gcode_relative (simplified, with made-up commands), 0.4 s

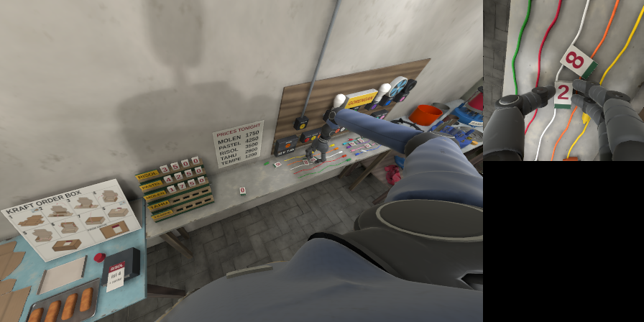R 662 -788 21, 0 0 -100, 97 25 0, 28, tips 0 -26 176, 15 25 177, -15 25 177. Base. Head -21 49. Camera 128 -38 885, 61 -23 -76, -36 -93 0

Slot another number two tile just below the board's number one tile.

G91 G1 X-2.3 Y14.9 Z18.8 A1.5 B-1.7 C-1.0 S13.4
